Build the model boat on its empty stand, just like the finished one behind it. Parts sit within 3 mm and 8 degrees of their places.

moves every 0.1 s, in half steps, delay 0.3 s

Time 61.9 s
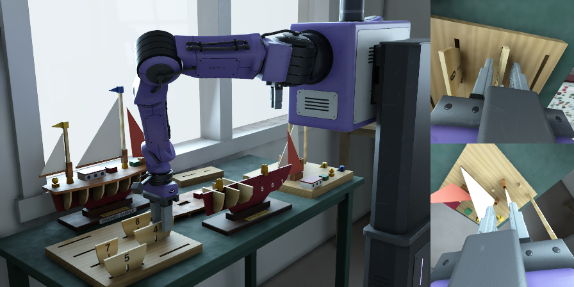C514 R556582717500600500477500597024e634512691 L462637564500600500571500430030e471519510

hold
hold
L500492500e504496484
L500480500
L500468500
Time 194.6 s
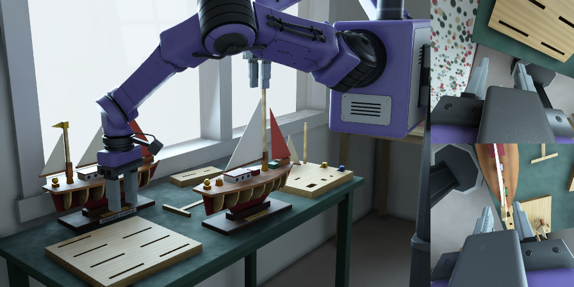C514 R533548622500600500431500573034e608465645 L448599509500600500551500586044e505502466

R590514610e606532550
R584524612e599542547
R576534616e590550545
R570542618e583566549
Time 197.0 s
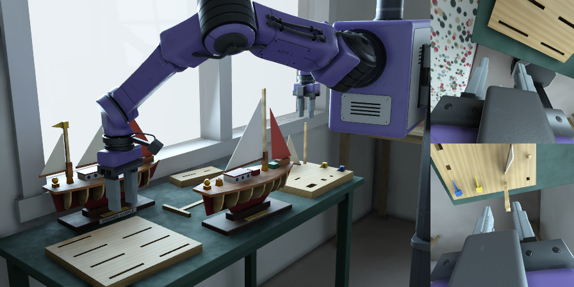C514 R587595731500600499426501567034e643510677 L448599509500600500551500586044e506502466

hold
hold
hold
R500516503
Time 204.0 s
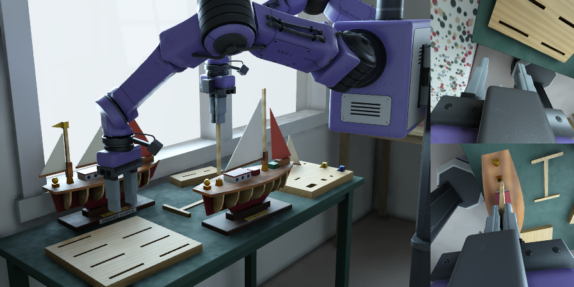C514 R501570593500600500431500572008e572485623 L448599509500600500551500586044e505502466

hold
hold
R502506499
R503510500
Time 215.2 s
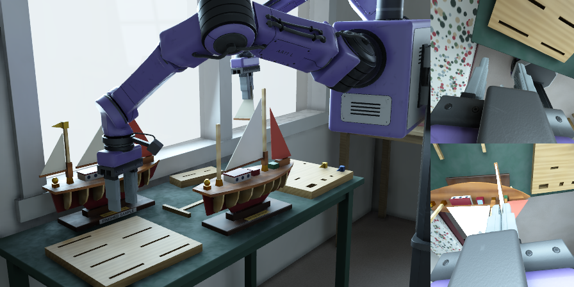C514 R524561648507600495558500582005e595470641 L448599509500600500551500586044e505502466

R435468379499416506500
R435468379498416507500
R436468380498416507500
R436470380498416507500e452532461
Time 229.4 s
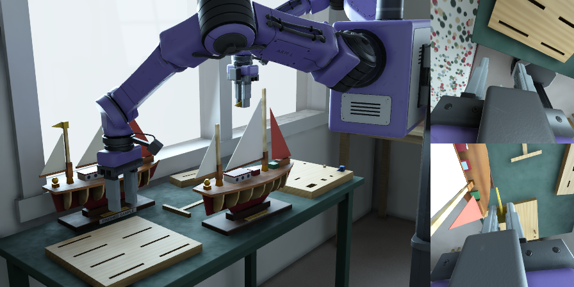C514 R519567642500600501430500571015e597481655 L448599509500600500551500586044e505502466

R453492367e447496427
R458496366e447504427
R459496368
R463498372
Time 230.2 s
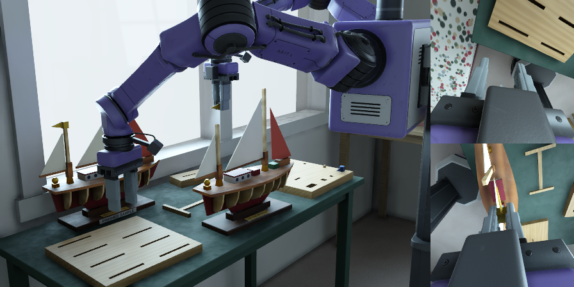C514 R503562599500600500430500572015e577481631 L448599509500600500551500586044e505502466

hold
R501502502
hold
hold
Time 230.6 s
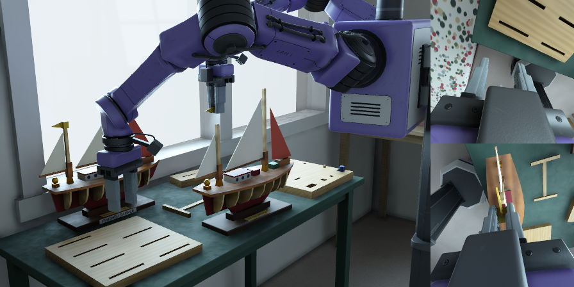C514 R500562590500600500430500572015e573483623 L448599509500600500551500586044e505502466

R502510499503500498500
R500518500505500496500
R500530500
R500534500
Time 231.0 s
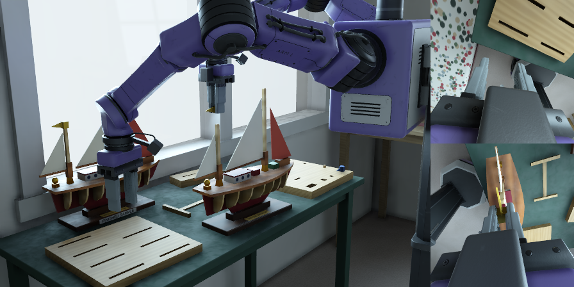C514 R500562590500600500430500572015e573483623 L448599509500600500551500586044e505502466

R500534500
R501528502
R501524502
R503522500
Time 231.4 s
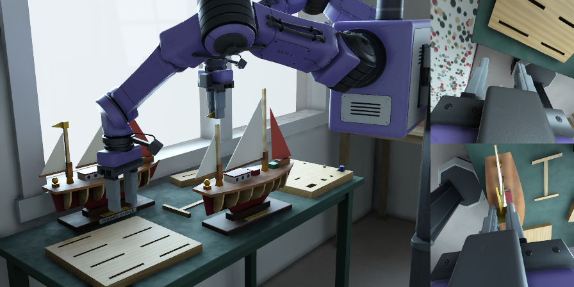C514 R500566590501600502430500572015e572484621 L448599509500600500551500586044e506502466

hold
hold
hold
hold
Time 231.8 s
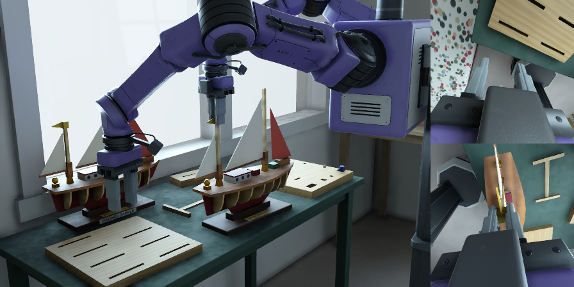C514 R500570590501600502430500572015e571486621 L448599509500600500551500586044e506502466

R501512502
R501520502
R501522502
hold
R500506500
hold
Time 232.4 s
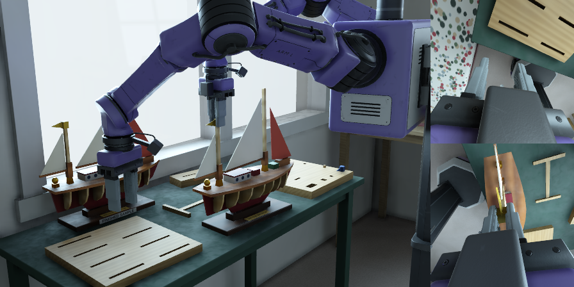C514 R500572590501600502430500572015e570486621 L448599509500600500551500586044e506502466

hold
R500502500500502500514
Re500502507
hold
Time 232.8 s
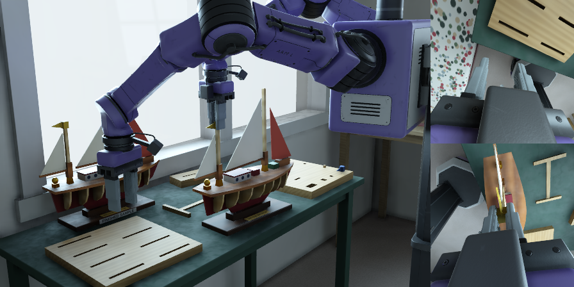C514 R500573590501600502430500572015e570487621 L448599509500600500551500586044e506502466

hold
hold
hold
R500480500
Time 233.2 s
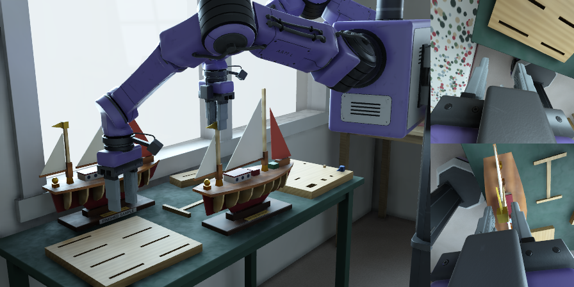C514 R500573590501600502431500572029e570488622 L448599509500600500551500586044e505502466

R502460503500500500513
R507454520
R514464542
R525480579500498500500
R533490608
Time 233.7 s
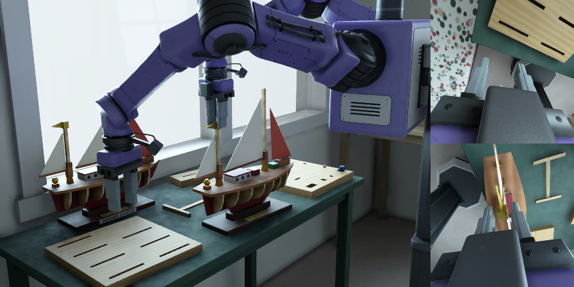C514 R500571590501600502431500572031e571486622 L448599509500600500551500586044e505502466

R540496628
R545498634499498498500e559486586
R546500636e561492587
R548502635500498500500e563498583
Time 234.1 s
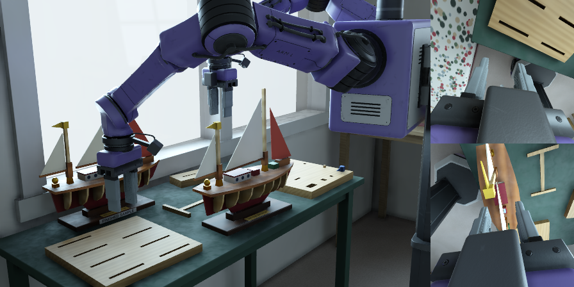C514 R503565601501600502431499572042e576482629 L448599509500600500551500586044e505502466

R553508631500498500500
R559514629
R569524623
R577530617500498500500
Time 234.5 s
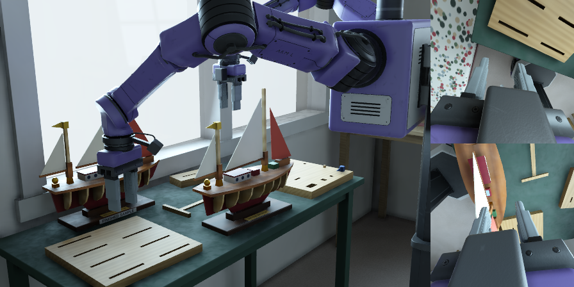C514 R510565621501600501430500571042e586480644 L448599509500600500551500586044e505502466

R583538608e582514564
R588546601500498500500e585520561
R593552595e585524555
R597556590502498499500e586524550
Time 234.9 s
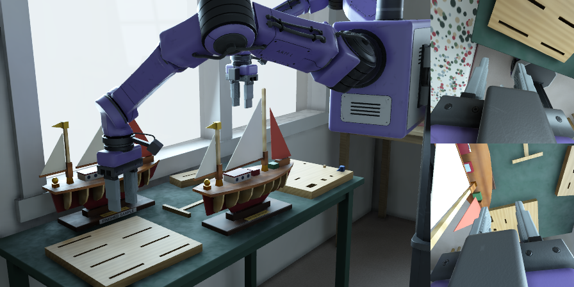C514 R522568645501600501429500571042e598481655 L448599509500600500551500586044e506502466

R601560582
R603564575500498500500
R605568571500498500500
R605570568
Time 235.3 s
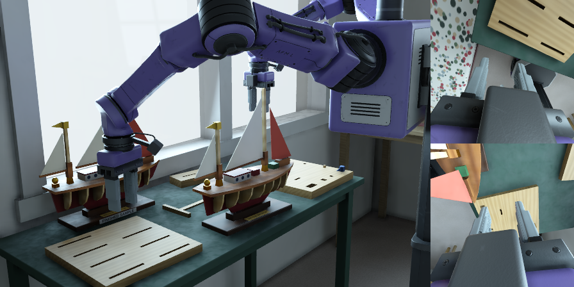C514 R535575660500600501429500570042e612485665 L448599509500600500551500586044e506502466

R607572564500498500500e595548525
R606574560e599554520
R609574557499496498500e599560515
R608576556e599566507
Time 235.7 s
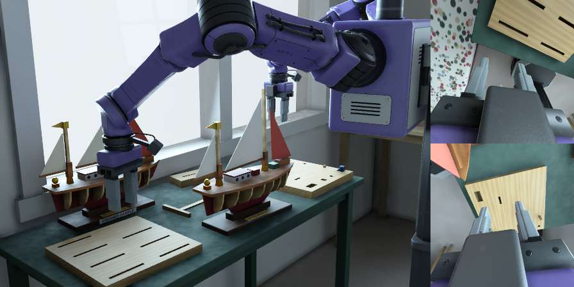C514 R552585673500600501428500569042e627491672 L448599509500600500551500586044e505502466

R610576554e600568499
R610576554e600576492
R609578553502498499500e589564485
R606578550500498500500e561526484
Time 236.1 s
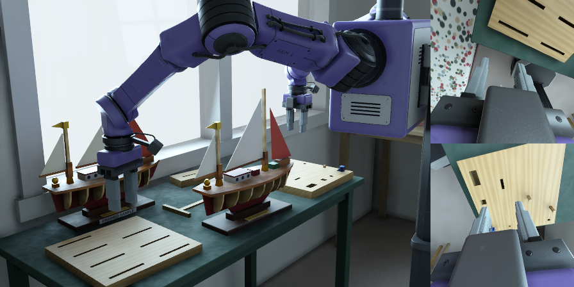C514 R570597683500600500427500568042e644501675 L448599509500600500551500586044e505502466

R606580550e521484489
R607576554e494460495
R609574557e480460500
R605572555e480474503
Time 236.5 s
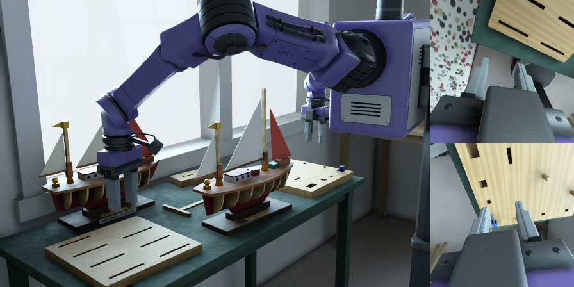C514 R589610692500600500426500567042e659512673 L448599509500600500551500586044e506502466

R591564549e484492505
R569552538
R540532522
hold
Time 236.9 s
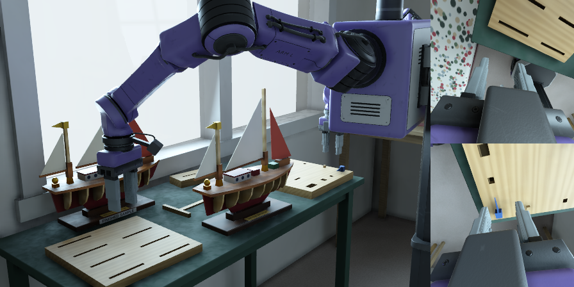C514 R609624702500600499426500567042e658508673 L448599509500600500551500586044e506502466

R506506501
hold
hold
hold
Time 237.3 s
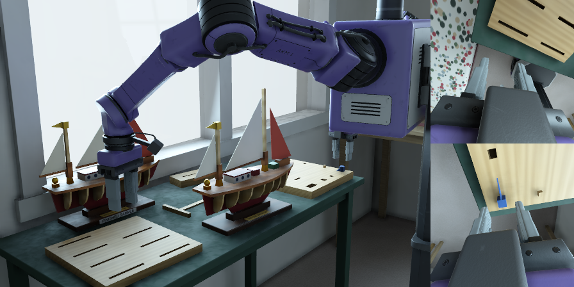C514 R618630707500600499426500567042e658510673 L448599509500600500551500586044e505502466

R497514502
R496528501
R497548500500498500500
R497558500
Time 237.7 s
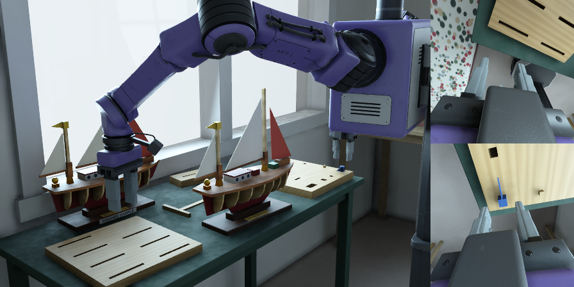C514 R618630706500600500426500567042e657510673 L448599509500600500551500586044e505502466

R498554501
R501544502e513540497
Re503520498
hold
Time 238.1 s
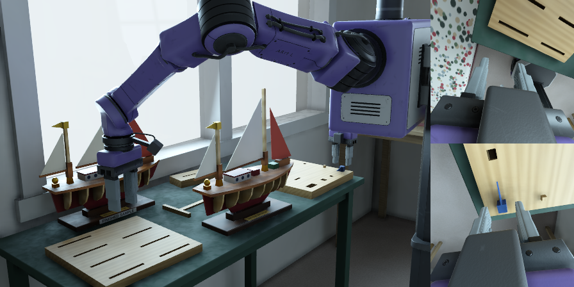C514 R618636706500600499425500566042e660518673 L448599509500600500551500586044e505502466

R495506504
R497506502500502500460
R500506503500502500460
R500506503500500500460
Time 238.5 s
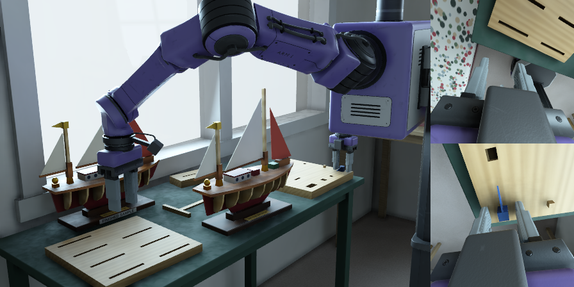C514 R618641706500600499425500566042e661523673 L448599509500600500551500586044e506503466

R498506501
hold
hold
hold
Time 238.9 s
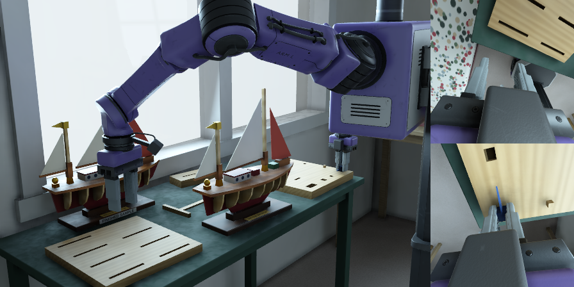C514 R618641707500600500426500567015e661523673 L448599509500600500551500586044e506503466

hold
Re495490504
Re477478510
Re458464514
Re445456517
Re437454516
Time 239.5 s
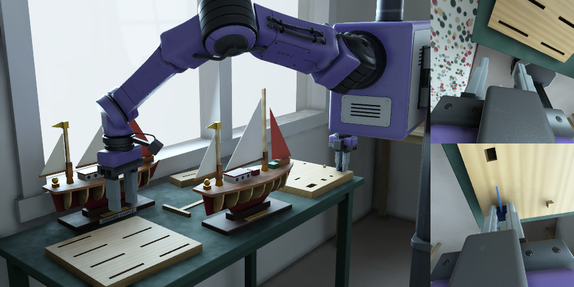C514 R618641706500600500425500566015e660523673 L448599509500600500551500586044e506503466

Re444464513
hold
hold
hold
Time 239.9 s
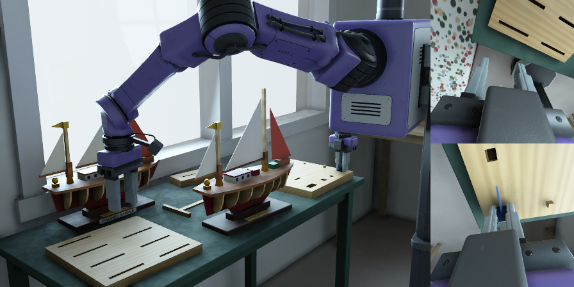C514 R618641706500600500425500566015e652517676 L448599509500600500551500586044e505502466

hold
R500486503502502499500
R497466502
R486448501
R468440494
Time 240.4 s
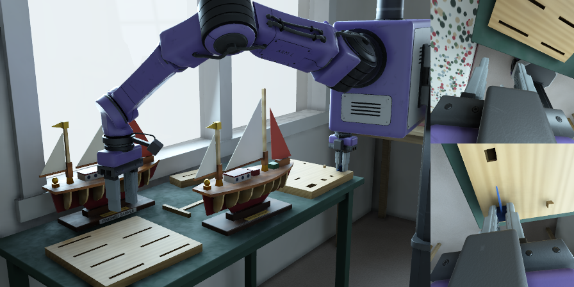C514 R618641706500600500425500566015e648515677 L448599509500600500551500586044e505502466

R442434487
R417430480500500500500
R401426475
R392424474
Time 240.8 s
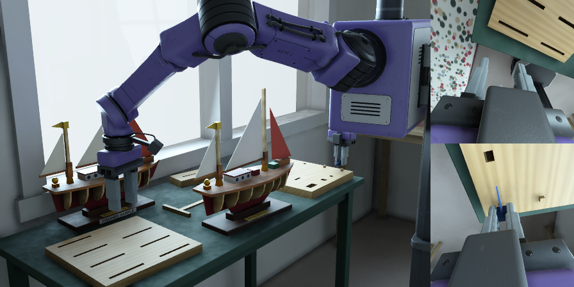C514 R616634706500600500426500567015e647508676 L448599509500600500551500586044e505502466

R392424474
R391424473e458452482
R392424472
R393424469
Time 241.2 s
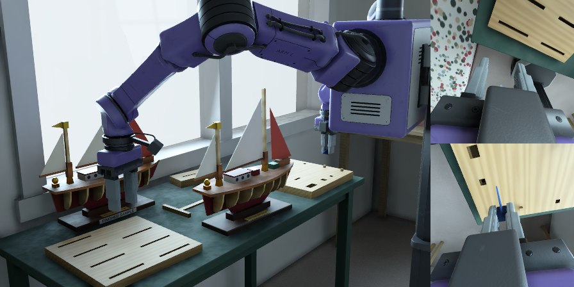C514 R601621703500600501426500567015e639498674 L448599509500600500551500586044e505502466

R396422466
R398422460
R402422451
R407420445498502501500
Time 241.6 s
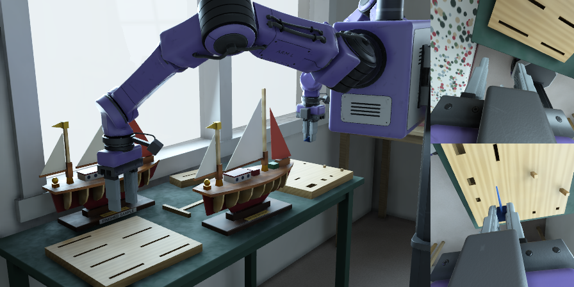C514 R583608698500600501426500567015e630490671 L448599509500600500551500586044e506502466

R414420437
R421418430500504500500
R428420422e476452458
R434420414500504500500e482452456
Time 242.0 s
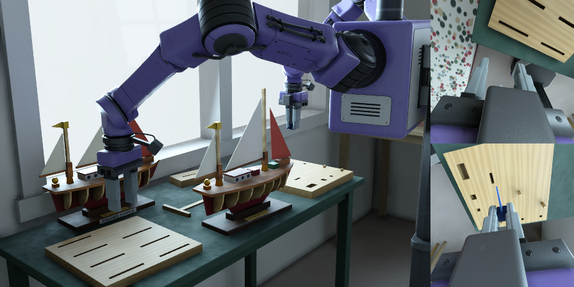C514 R568596692500600501426500567015e622483666 L448599509500600500551500586044e506502466

R442422408e487454454
R450422405498504501500e490452447
R456424400
R461424396
